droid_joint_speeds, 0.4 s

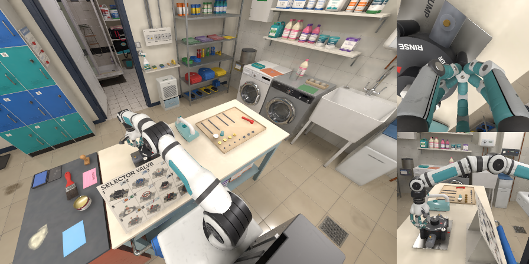R joints -11 68 44 1 68 31, 780 149 106, 0 1 -100, 94 -34 0, 18, tips 0 -17 146, 15 -5 147, 10 13 146, -11 14 146, -16 -5 146. Torso joints 767. Base. Head -33 44. Camera 12 143 856, 59 -39 -70, -55 -83 0

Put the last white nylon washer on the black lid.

[0.00, 0.05, -0.02, 0.00, -0.03, 0.00, 0.98, 0.000, 0.000, 0.000, 0.000, 0.000, 0.000, -0.003, 0.000, -0.001, 0.000, 0.000, 0.000, 0.000, -0.003, 0.000, 0.000, 0.000, 0.000, 0.000, 0.00, 0.00]
